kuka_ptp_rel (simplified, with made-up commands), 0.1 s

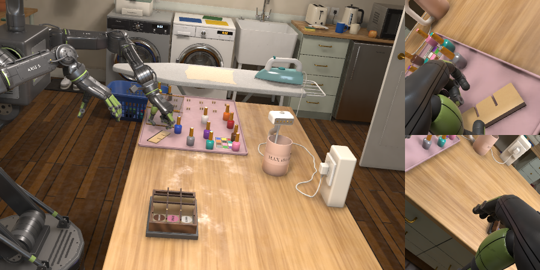R joints 141 86 -120 131 84 -74 39, 387 -313 1057, 0 0 -100, 99 15 0, 96, tips 15 -12 123, 21 106 124, 4 106 125, -13 107 122, -28 104 102. L joints 91 22 -104 85 64 -49 51, 576 11 890, 0 -1 -100, -90 45 0, 32, tips 15 -14 111, 16 -78 109, 6 -44 74, -10 -40 66, -21 -39 60. Torso joints 397. Base. Camera 644 -1650 1626, 6 91 -41, 99 -2 11

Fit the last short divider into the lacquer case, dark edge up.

L: PTP_REL {A1 -0.13, A2 -0.17, A3 -0.01, A4 -0.25, A5 -0.05, A6 0.08, A7 -0.03}
L: GRIP(31.5)
